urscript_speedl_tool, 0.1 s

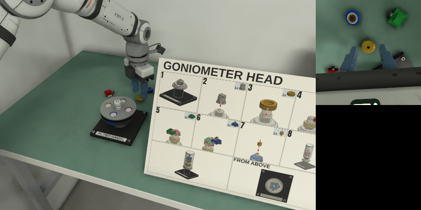R -63 490 672, 0 100 -1, 62 -1 -79, 44. Base. Camera 527, 0 63 77, 100 0 0

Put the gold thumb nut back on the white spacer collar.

speedl(in_tool([0.000, 0.005, 0.055, 0.03, 0.02, 0.00]), a=5)
rq_move(154)
set_base([0.000, 0.000, 0.00])
